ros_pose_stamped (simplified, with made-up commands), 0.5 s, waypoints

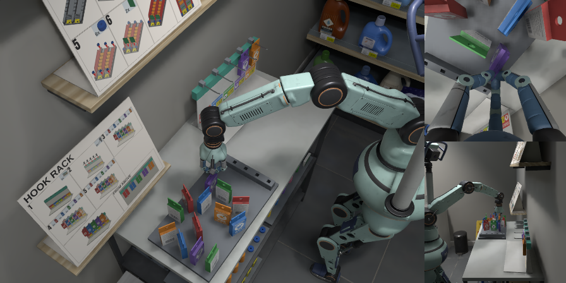R 522 379 970, -1 0 -100, 100 -2 -1, 0, tips 0 -9 147, 5 5 146, -6 5 146. Base. Camera 107 1094 2184, 31 -53 -79, -86 -50 0
pose: {position: {x: 0.5218, y: 0.3785, z: 0.9700}, orientation: {x: -0.716, y: -0.698, z: 0.002, w: 0.004}}
gripper: {position: 0.0000}
thumb: {thumb_x: 0.0000, thumb_y: -0.0088, thumb_z: 0.1466}
index: {index_x: 0.0053, index_y: 0.0045, index_z: 0.1460}
middle: {middle_x: -0.0056, middle_y: 0.0045, middle_z: 0.1461}
base: {forward: 0.0000, left: 0.0000, turn_left: 0.000}

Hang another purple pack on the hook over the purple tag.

pose: {position: {x: 0.5232, y: 0.3562, z: 1.0400}, orientation: {x: -0.716, y: -0.698, z: 0.002, w: 0.004}}
gripper: {position: 0.0453}
thumb: {thumb_x: 0.0000, thumb_y: 0.0231, thumb_z: 0.1219}
index: {index_x: -0.0297, index_y: -0.0175, index_z: 0.1080}
middle: {middle_x: 0.0288, middle_y: -0.0174, middle_z: 0.1077}
base: {forward: 0.0000, left: -0.0001, turn_left: 0.000}
